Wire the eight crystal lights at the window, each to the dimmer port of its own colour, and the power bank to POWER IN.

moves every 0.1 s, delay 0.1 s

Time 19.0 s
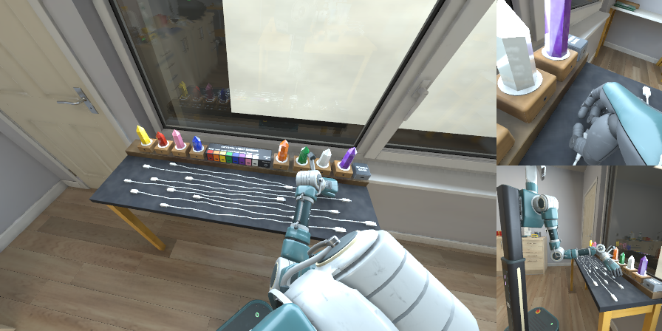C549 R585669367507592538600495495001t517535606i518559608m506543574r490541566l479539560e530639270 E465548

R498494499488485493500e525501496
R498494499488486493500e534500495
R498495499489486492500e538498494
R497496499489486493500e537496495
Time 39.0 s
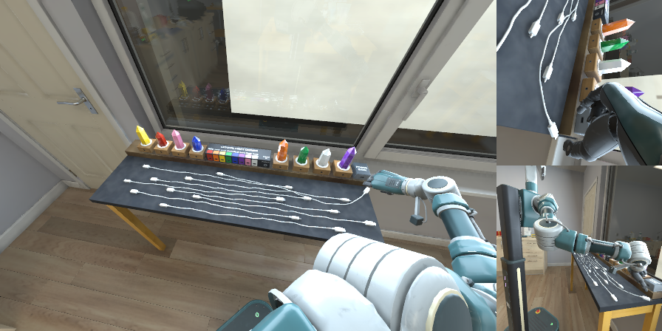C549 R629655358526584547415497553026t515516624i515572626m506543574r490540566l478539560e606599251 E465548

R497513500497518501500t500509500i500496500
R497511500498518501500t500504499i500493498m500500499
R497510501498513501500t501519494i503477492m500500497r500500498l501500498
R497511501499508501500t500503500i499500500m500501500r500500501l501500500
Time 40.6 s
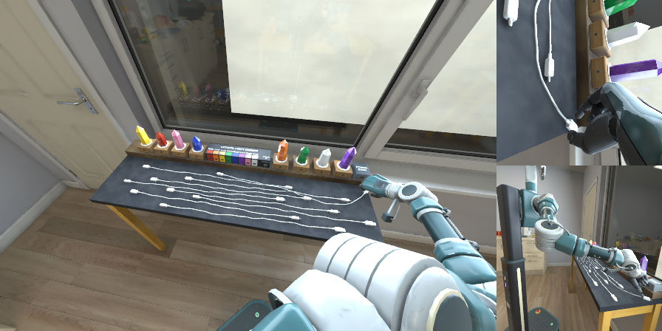C549 R630665360535588533434499575011t515528625i515565625m506544575r490540566l479539560e605600253 E465548

R501503504
R501503503500499500500
R501504503
R500504502500499500500
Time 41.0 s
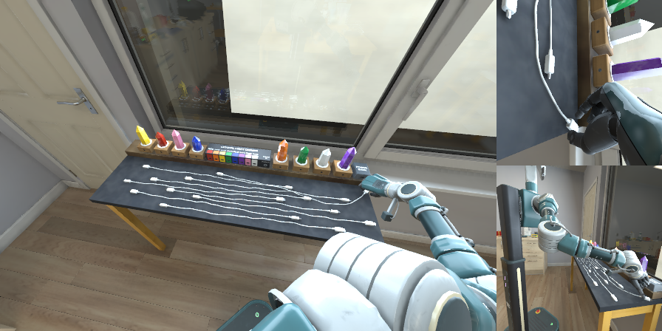C549 R631666361535588533433499574011t515528625i515565625m506544575r490540566l479539560e604602255 E465548

R499505501
R499505501
R499506500
R499506500
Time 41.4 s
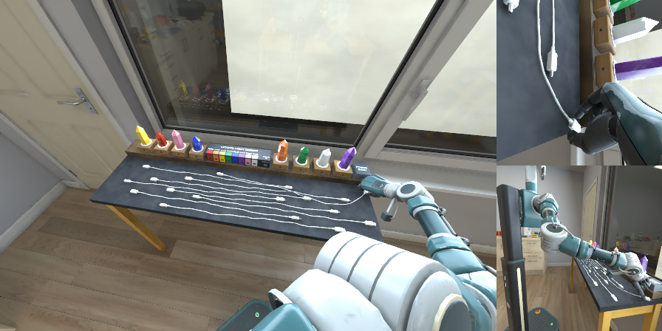C549 R631669362535587534432498574011t515528625i515565625m506544575r490540566l479539560e603603257 E465548

R499506499
R499499500
R499499499
Ri500501500
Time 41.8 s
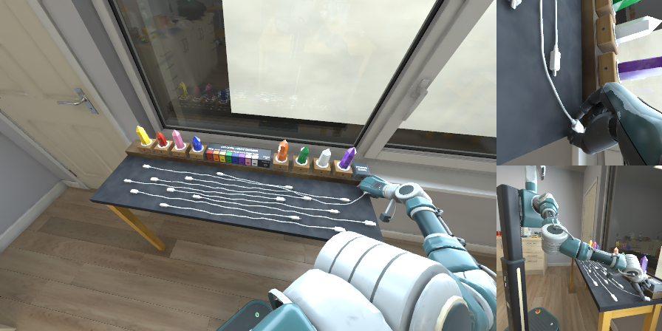C549 R632670362535587534432498574011t515528625i515565625m506544575r490540566l479539560e603603257 E465548

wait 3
Rt501502500
Rt500506500i500496501
R499500500i500496500
R499501500t500501500i500494500
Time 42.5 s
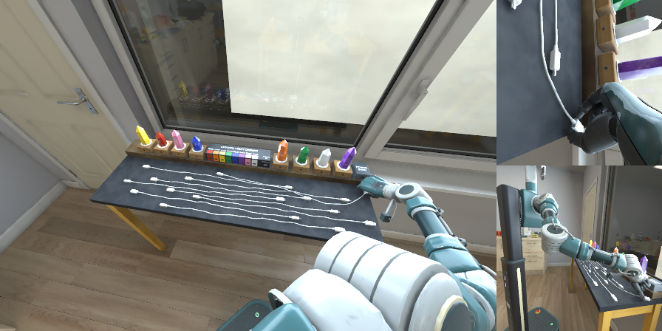C549 R631669362535587534432498574007t515532625i515564626m506544575r490540566l479539560e603603257 E465548

Ri501493500
R499501499t501505499i501496499
Rt501512497i501491497m500500498r500500498l500500498
Rt502518495i503486494m500500497r500500497
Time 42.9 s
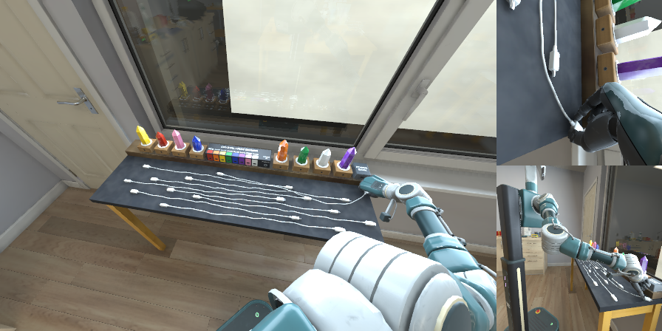C549 R631669362535587534432498574005t515532625i515561626m506544575r490540566l479539560e603604257 E465548

Ri503483494m500500497r500500497l501500497
Rt501516495i503482494m500500497r500500497
Ri502484494m500500497r500500497l501501498
Rm500500497r500500497l500500498
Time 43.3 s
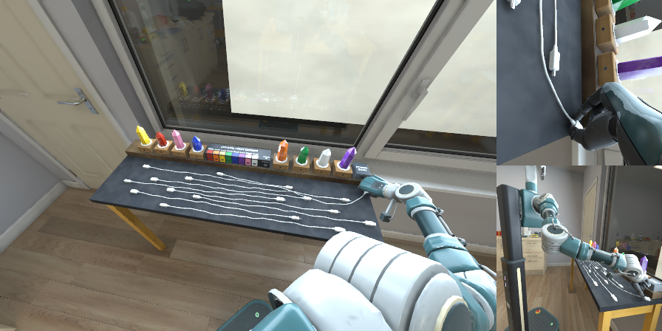C549 R631669362535587534432498574003t515534625i515561626m506544571r490540562l479539556e603604257 E465548

Rt501508498i501492498m500500499r500500499l500500499
Rt501500500i500500501m500500502r500500502l500499501
Rt500499500i500501500m500500502r500500502
Rt500499500i500502500
